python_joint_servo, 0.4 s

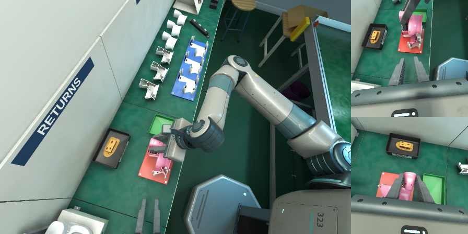R joints 85 35 -74 124 -118 97 76, 615 -110 104, 53 7 -85, 14 -99 0, 38. L joints 78 47 -65 126 -92 71 9, 541 80 120, 22 -57 -79, -93 -36 1, 28. Torso joints 554. Base. Camera 547 45 699, 6 -44 -90, -92 -37 13
right.servo_j([1.491, 0.605, -1.300, 2.173, -2.062, 1.686, 1.332])
right.gripper.move(0.038)
left.servo_j([1.369, 0.817, -1.129, 2.196, -1.612, 1.235, 0.158])
left.gripper.move(0.028)
torso.move(0.554)
base.move(0.000, 0.000, 0.000)

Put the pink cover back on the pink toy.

right.servo_j([1.487, 0.569, -1.308, 2.165, -2.071, 1.709, 1.377])
right.gripper.move(0.036)
left.servo_j([1.368, 0.817, -1.129, 2.196, -1.612, 1.235, 0.157])
